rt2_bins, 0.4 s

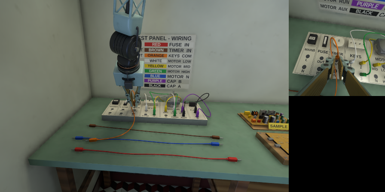R 475 -738 90, 0 -50 -87, -100 0 0, 11. Base. Camera 361 2 416, 8 -93 -36, -100 -8 1

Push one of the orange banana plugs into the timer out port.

0 128 128 123 128 128 128 255 128 128 128
